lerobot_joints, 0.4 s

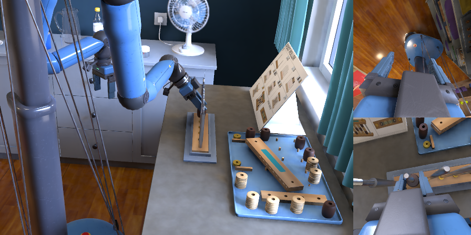R joints -33 8 89 -39 -85 74, 527 -89 102, 49 -43 -76, -66 -75 0, 37. L joints 6 -29 132 0 -103 0, 256 233 106, 0 0 -100, 10 -100 0, 94. Torso joints 785. Base. Camera -476 -1188 832, 55 69 -47, 80 -60 4
{"right_j1.pos": -33.3, "right_j2.pos": 7.6, "right_j3.pos": 88.6, "right_j4.pos": -38.9, "right_j5.pos": -84.8, "right_j6.pos": 74.0, "right_grip.pos": 39, "left_j1.pos": 6.0, "left_j2.pos": -28.6, "left_j3.pos": 131.9, "left_j4.pos": 0.3, "left_j5.pos": -103.2, "left_j6.pos": -0.2, "left_grip.pos": 100, "t1.pos": 785.1, "forward.pos": 0.0, "left.pos": 0.0, "turn_left.pos": 0.0}

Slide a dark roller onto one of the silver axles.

{"right_j1.pos": -33.3, "right_j2.pos": 7.6, "right_j3.pos": 84.7, "right_j4.pos": -39.0, "right_j5.pos": -81.6, "right_j6.pos": 76.4, "right_grip.pos": 28, "left_j1.pos": 6.0, "left_j2.pos": -28.6, "left_j3.pos": 131.9, "left_j4.pos": 0.3, "left_j5.pos": -103.2, "left_j6.pos": -0.2, "left_grip.pos": 100, "t1.pos": 785.1, "forward.pos": 0.0, "left.pos": 0.0, "turn_left.pos": 0.0}
